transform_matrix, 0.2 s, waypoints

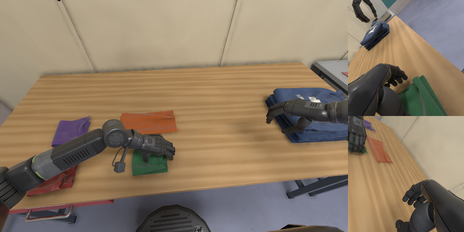R 348 -400 972, 14 12 -98, 75 64 18, 41, tips 14 19 124, 21 75 125, 4 75 126, -13 76 122, -28 78 109. L 336 21 821, 0 -11 -99, 0 99 -11, 85, tips 15 8 123, 21 -92 125, 4 -92 125, -13 -92 122, -27 -91 109. Base. Head -6 49. Camera 84 -10 1389, 63 -7 -77, -10 -99 0
right matrix: -0.648 0.749 0.138 0.348 0.762 0.637 0.117 -0.400 -0.001 0.181 -0.983 0.972; gripper: 0.041; thumb: 0.014 0.019 0.124; index: 0.021 0.075 0.125; middle: 0.004 0.075 0.126; ring: -0.013 0.076 0.122; little: -0.028 0.078 0.109
left matrix: -1.000 0.002 -0.001 0.336 0.002 0.994 -0.112 0.021 0.001 -0.112 -0.994 0.821; gripper: 0.085; thumb: 0.015 0.008 0.123; index: 0.021 -0.092 0.125; middle: 0.004 -0.092 0.125; ring: -0.013 -0.092 0.122; little: -0.027 -0.091 0.109
base: 0.000 0.000 0.000
head: -0.100 0.849

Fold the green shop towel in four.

right matrix: -0.648 0.749 0.138 0.349 0.762 0.637 0.117 -0.400 0.000 0.180 -0.984 0.972; thumb: 0.015 0.019 0.124; index: 0.021 0.074 0.125; ring: -0.013 0.075 0.122; little: -0.028 0.077 0.109
left matrix: -1.000 0.002 -0.002 0.335 0.002 0.993 -0.119 0.022 0.001 -0.119 -0.993 0.821; gripper: 0.078; thumb: 0.015 0.000 0.124; index: 0.021 -0.091 0.125; middle: 0.004 -0.091 0.125; ring: -0.013 -0.093 0.122; little: -0.028 -0.094 0.107
